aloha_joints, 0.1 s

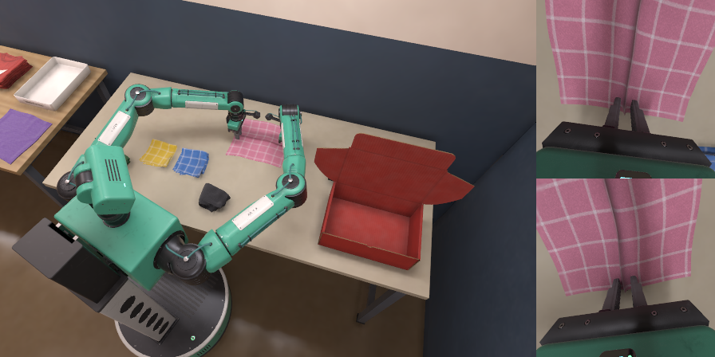R joints 96 22 -99 57 99 -87 -71, 764 -186 833, 0 1 -100, 96 26 0, 19. L joints 102 12 -107 67 106 -81 -22, 700 33 833, 0 0 -100, -96 -27 0, 19. Torso joints 464. Base. Camera -82 -613 2019, 46 28 -84, 53 -85 1
[1.772, 0.202, -1.874, 1.174, 1.854, -1.411, -0.382, 0.17, 1.673, 0.385, -1.730, 1.000, 1.724, -1.517, -1.234, 0.17, 0.464, 0.000, 0.000, 0.000]

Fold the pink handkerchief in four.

[1.768, 0.207, -1.877, 1.192, 1.848, -1.401, -0.369, 0.12, 1.668, 0.399, -1.731, 1.026, 1.720, -1.509, -1.223, 0.12, 0.463, 0.000, 0.000, 0.000]
